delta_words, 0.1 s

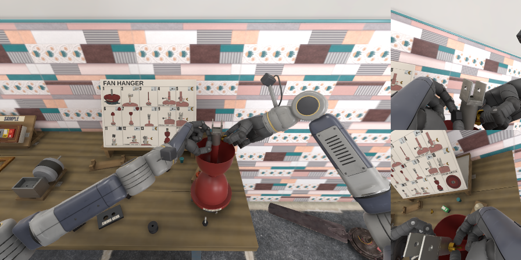R 79 338 404, -84 45 -29, -1 53 85, 1, tips 16 35 106, 19 57 108, 6 44 68, -10 42 60, -21 40 55. L 48 336 414, 87 41 28, 4 51 -86, 5, tips 19 -32 106, 18 -59 108, 6 -45 63, -10 -43 56, -22 -42 51. Base. Head 0 36. Camera 1378, 0 59 81, 100 0 0

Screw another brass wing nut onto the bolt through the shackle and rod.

R left 1 up 2 near 2 tipnear 19 cw 1 tipright 1 close 1t502507497i500493496m500500497r500501498l500501498 L right 1 up 2 away 2 tipaway 16 close 5t501490496i503512493m500500500r500500500l500500500 B500500500
